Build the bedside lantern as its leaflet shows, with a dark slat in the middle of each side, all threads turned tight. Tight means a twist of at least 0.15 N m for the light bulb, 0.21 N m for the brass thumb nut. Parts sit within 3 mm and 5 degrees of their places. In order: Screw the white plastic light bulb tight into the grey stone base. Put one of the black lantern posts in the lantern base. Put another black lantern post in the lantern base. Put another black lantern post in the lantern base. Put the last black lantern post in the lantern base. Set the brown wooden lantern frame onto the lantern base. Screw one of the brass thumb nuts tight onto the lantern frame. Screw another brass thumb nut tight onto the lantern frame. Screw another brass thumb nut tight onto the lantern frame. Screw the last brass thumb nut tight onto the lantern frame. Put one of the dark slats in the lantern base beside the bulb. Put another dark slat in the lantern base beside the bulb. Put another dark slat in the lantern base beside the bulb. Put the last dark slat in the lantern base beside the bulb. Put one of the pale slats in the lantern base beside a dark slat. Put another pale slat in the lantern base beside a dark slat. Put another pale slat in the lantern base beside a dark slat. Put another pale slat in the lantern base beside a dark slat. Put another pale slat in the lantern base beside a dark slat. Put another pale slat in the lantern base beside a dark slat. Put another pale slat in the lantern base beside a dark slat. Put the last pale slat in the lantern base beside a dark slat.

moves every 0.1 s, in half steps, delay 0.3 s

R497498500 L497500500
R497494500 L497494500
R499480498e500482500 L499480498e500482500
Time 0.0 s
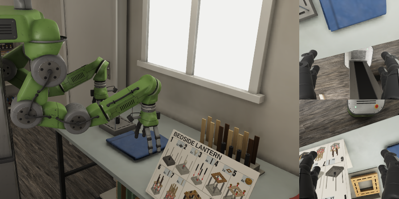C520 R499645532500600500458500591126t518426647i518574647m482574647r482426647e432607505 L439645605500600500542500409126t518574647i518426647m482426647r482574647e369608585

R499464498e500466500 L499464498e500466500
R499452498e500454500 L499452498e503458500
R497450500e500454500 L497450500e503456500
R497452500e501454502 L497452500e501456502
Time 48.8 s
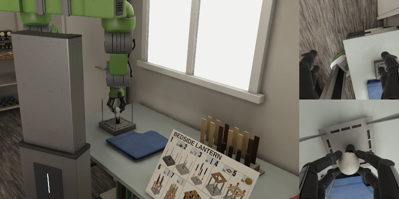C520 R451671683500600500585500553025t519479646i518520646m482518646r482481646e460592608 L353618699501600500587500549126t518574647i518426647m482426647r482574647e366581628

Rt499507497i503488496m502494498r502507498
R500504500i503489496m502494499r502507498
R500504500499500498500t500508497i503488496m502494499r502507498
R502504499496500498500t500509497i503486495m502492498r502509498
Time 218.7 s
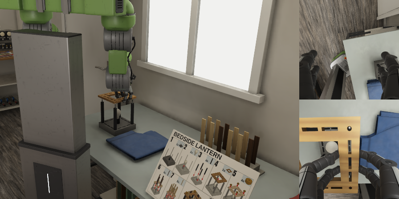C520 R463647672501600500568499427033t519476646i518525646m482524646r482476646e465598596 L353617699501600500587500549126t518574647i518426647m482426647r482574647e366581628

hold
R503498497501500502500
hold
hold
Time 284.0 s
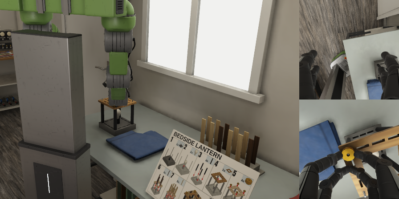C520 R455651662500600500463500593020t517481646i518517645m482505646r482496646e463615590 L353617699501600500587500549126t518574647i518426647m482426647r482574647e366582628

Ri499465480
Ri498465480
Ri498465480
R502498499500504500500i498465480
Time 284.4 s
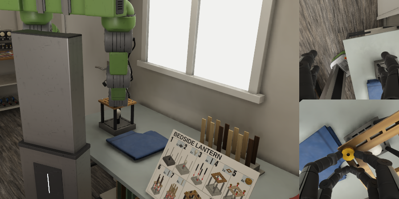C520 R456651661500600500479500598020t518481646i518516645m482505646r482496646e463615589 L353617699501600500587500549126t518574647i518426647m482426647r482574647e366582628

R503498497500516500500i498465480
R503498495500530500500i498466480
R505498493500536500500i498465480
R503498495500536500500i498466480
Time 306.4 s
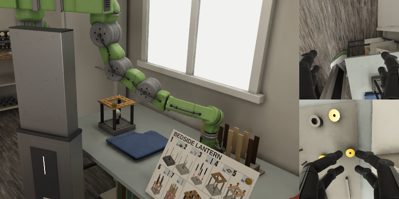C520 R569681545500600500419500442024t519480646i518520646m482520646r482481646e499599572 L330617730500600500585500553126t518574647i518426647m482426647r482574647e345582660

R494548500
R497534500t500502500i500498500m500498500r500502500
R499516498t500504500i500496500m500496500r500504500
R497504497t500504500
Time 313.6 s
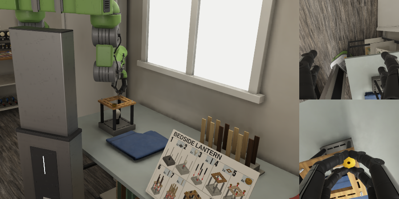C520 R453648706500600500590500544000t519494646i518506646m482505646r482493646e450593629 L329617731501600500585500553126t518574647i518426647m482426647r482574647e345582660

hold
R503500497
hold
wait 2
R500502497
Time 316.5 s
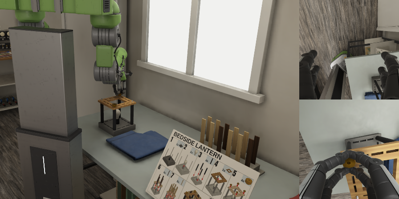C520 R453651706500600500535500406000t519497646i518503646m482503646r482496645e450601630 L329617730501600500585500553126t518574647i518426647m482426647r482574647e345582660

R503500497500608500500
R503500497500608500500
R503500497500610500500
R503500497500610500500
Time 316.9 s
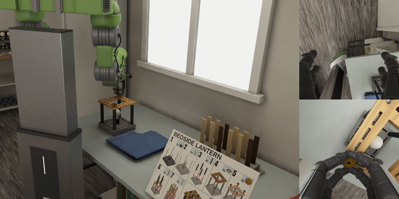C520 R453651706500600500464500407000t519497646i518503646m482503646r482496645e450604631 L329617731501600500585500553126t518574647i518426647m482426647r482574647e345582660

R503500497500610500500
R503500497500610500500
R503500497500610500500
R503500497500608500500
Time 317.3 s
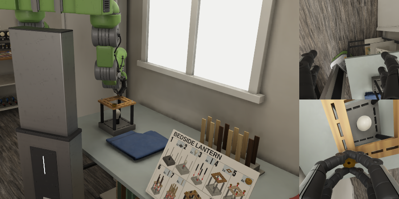C520 R453651706500600500407500462000t519497646i518503646m482503646r482497645e450607631 L329617731501600500585500553126t518574647i518426647m482426647r482574647e345582660

R503500497500610500500
R503500497500610500500
R503500497500610500500
R503500497500608500500
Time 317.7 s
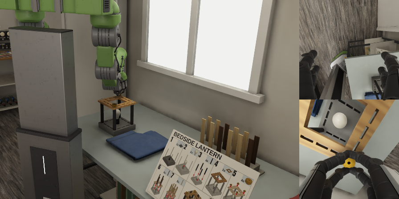C520 R453651706500600500409500542000t519497646i518503646m482503646r482497645e450609632 L329617731501600500585500553126t518574647i518426647m482426647r482574647e345582660

R503500497500610500500
R502500496500610500500
R502500496500608500500
R502500496500602500500
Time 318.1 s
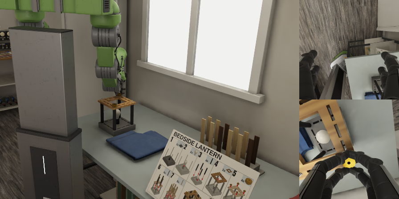C520 R453651707500600500479500598000t519497646i518503646m482503646r482497645e450612633 L329617731501600500585500553126t518574647i518426647m482426647r482574647e345582660

R502500496502564499500
Rm500489495
R502500496500502500500
Ri500490495
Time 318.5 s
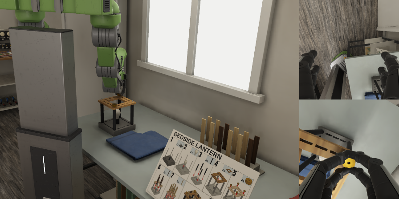C520 R453651707500600500553500585000t519497646i518503646m482503646r482497645e450613633 L329617731501600500585500553126t518574647i518426647m482426647r482574647e345582660

Rr500510495
Rt499502498i500496497m500495497r500504497
R502500496500498500500t499492500i500507500m500506500r500494500
R502500496500500500500t499486501i500514501m500514501r500487501
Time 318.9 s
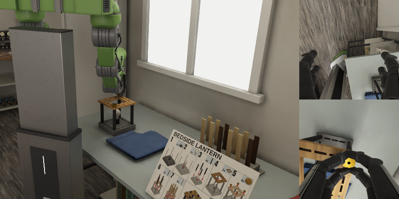C520 R453651707500600500556500583000t519497646i518503646m482503646r482497645e450613633 L329617731501600500585500553126t518574647i518426647m482426647r482574647e345582660

R502500496500504500500t499485502i500516502m500515501r500486502
R502498496501502502500t500489501i500515502m500514501r500486502
R500498497501488502500t500496500i500507500m500505500r500494500
R500498497500448500500t500500499i500501500r500499500
R500498497500410500500t500501500m500499500
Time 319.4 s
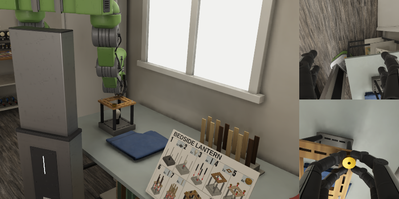C520 R453651706500600500557500582017t518483647i518516647m482516647r482485647e450614633 L329617731501600500585500553126t518574647i518426647m482426647r482574647e345582660

R502498499500394500500t500501500i500498500m500499500
R502498499500390500500m500499500
R502498496500390500500
R502498496500390500500
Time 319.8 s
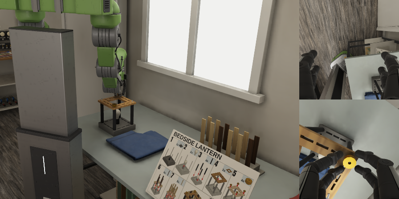C520 R453651706500600500524500597022t518481646i518519647m482519647r482481647e450613633 L329617731501600500585500553126t518574647i518426647m482426647r482574647e345582660

R500500497500392500500
R502500499500390500500
R502498499500390500500
R500498497500390500500
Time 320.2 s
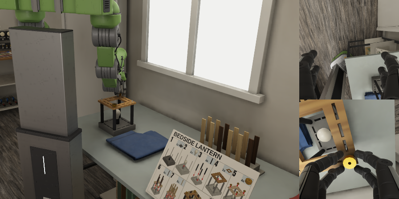C520 R453651706500600500444500583021t518482647i518518647m482518647r482482647e450611632 L329617731501600500585500553126t518574647i518426647m482426647r482574647e345582660

R500498497500390500500
R502498496500390500500
R502498496500390500500
R503500497500392500500
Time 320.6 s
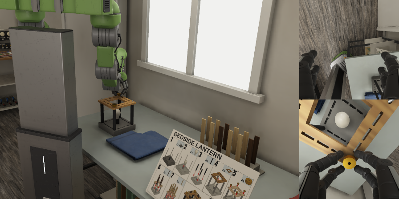C520 R453651706500600500401500515021t518482647i518518647m482518647r482482647e450609632 L329617731501600500585500553126t518574647i518426647m482426647r482574647e345582660

R502500499500392500500
R500498497501390502500
R500498497501390502500
R502498496502390499500
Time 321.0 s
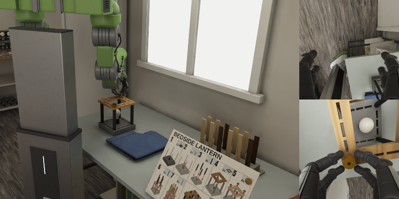C520 R453651706500600500422500438021t518482647i518518647m482518647r482482647e450606631 L329617731501600500585500553126t518574647i518426647m482426647r482574647e345582660

R502498496500390500500
R502498499500390500500
R502500499500392500500
R500500497500390500500
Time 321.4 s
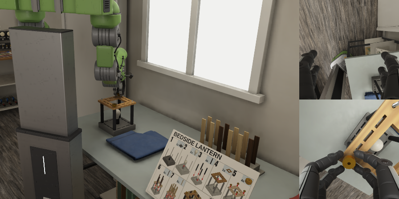C520 R453651706500600500493500400021t518482647i518518647m482518647r482482647e450604630 L329617731501600500585500553126t518574647i518426647m482426647r482574647e345582660

R500498497500390500500
R500498497500390500500t500503500i500497500m500497500r500503500
R502498496501390502500t500505500i500495500m500495500r500505500
R502498496501398502500i500495500m500495500r500505500
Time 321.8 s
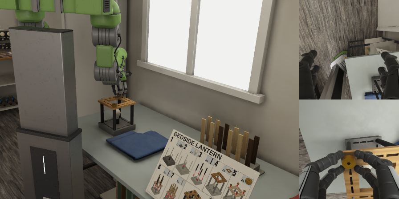C520 R453651706500600500576499435021t518482647i518518647m482518647r482482647e450600630 L329617731501600500585500553126t518574647i518426647m482426647r482574647e345582660

R503498497500434500500t500505500i500495500m500495500r500505500
R502498499500474500500t500505500i500495500m500495500r500505500
R502500499500492500500t500505500i500495500m500495500r500505500
R500500497500496500500t500505500i500494500m500495500r500506500
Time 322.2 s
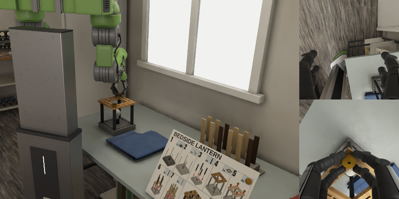C520 R453651706500600500600500500013t518486647i518514647m482514647r482486647e450598629 L329617731501600500585500553126t518574647i518426647m482426647r482574647e345582660

R500498497500496500500t500505500i500494500m500495500r500506500
R502498496500496500500t500503500i500497500m500497500r500503500
R502498496500496500500t500505498i500493497m500493497r500507497
R502500496500504500500t500509496i500488494m500488495r500512494
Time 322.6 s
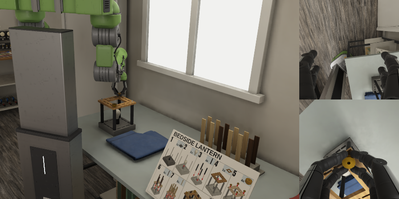C520 R453651706500600500599500513003t518491647i518510647m482509647r482491647e450597630 L329617731501600500585500553126t518574647i518426647m482426647r482574647e345582660

R502500496503542500500i500487494m500488495
R502498496503582500500t500509496i500487494m500488494r500512494
R502498496500600500500t500508496i500489495m500489495r500511495
R500498497500604500500i500488494m500488494r500512494
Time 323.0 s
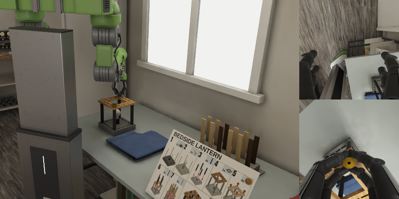C520 R453651706500600500600500510000t519494647i518507647m482506646r482494647e450598629 L329617731501600500585500553126t518574647i518426647m482426647r482574647e345582660

R500498497500604500500t499509496i500486494m500487494r500514494
R502498496500604500500t499510496m500486494
R503498497500604500500
R502498499500604500500i500486493m500488494r500512494
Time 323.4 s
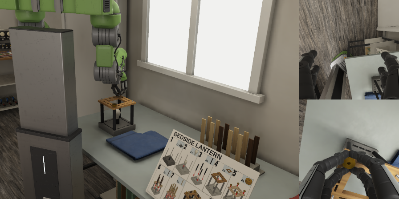C520 R453651706500600500586500448000t519494646i518506647m482506646r482494646e450600629 L329617731501600500585500553126t518574647i518426647m482426647r482574647e345582660

R503498497500604500500
R503498497501604502500m500488494
R503498497500604500500r500511494
R503498497500604500500
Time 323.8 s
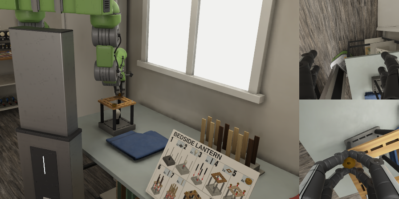C520 R453651706500600500524500403000t519494647i518506647m482504646r482497646e450603630 L329617731501600500585500553126t518574647i518426647m482426647r482574647e345582660

R503498497500604500500
R503498497500604500500
R502498496500604500500
R502498496500604500500
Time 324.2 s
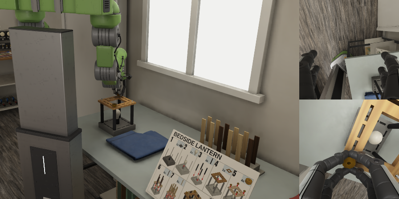C520 R453651706500600500449500414000t519494647i518506647m482504646r482498646e450606631 L329617731501600500585500553126t518574647i518426647m482426647r482574647e345582660

R502498496500604500500
R502498496500604500500
R502498496500604500500
R502498496500604500500
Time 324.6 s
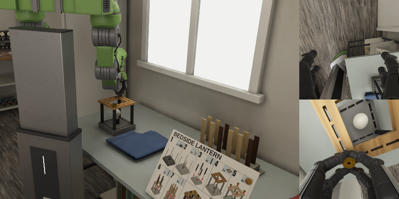C520 R453651707500600500403500475000t519494647i518506647m482504646r482498645e450608632 L329617731501600500585500553126t518574647i518426647m482426647r482574647e345582660

R502498496501604502500e500502500 Le500502503
R502498496501604502500
R502500496500602500500
R502500496500602500500
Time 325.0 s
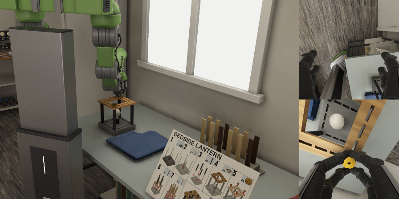C520 R453651707500600500414501551000t519494647i518506647m482504646r482498645e450610632 L329617731501600500585500553126t518574647i518426647m482426647r482574647e345582660

R502498496500604500500
R502498496500604500500
R502498496500604500500
R500498497500604500500
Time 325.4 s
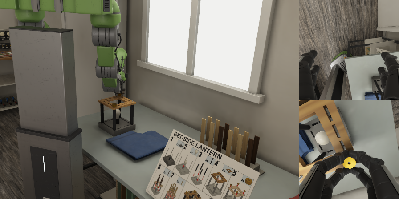C520 R453651706500600500474500597000t519494647i518506647m482505646r482498645e450611632 L329617731501600500585500553126t518574647i518426647m482426647r482574647e345582660

R502500496500604500500
R502500496502596499500
R500498497502560499500
R500498497500522500500
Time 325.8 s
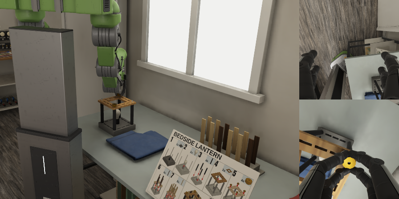C520 R453651706500600500558500581000t519494647i518506647m482504646r482498645e450613633 L329617731501600500585500553126t518574647i518426647m482426647r482574647e345582660

Rt500507496i500490495m500491496r500507497
hold
Rt500507497m500492496
R500498497500498500500t499503498i500495497m500497498r500502498
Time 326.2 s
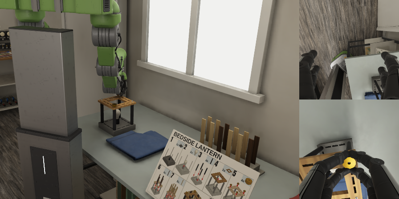C520 R453651706500600500584500555000t519494647i518506647m482504646r482498645e450614633 L329617731501600500585500553126t518574647i518426647m482426647r482574647e345582660

R500498497500496500500t499494499i500505499m500507499r500492500
R500498497500500500500t499489500i500511500m500513501r500485501
R500498497500506500500t500488500i500512500m500514501r500484501
R502496496500502500500t500492501i500512501m500511502r500486502
